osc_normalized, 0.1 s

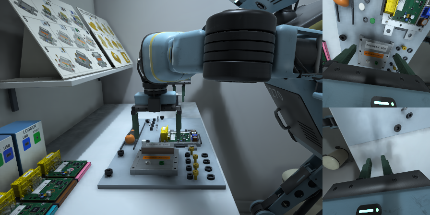R 452 -312 94, 0 -1 -100, 100 2 0, 28. L 515 141 83, 0 0 -100, -100 3 0, 109. Base. Camera 451 759 308, 8 -97 -23, -100 -7 -4

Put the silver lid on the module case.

[0.000, 0.000, 0.000, 0.000, 0.000, 0.000, 0.49, 0.000, 0.000, -0.003, 0.000, 0.000, 0.000, -0.98, 0.000, 0.000, 0.000]
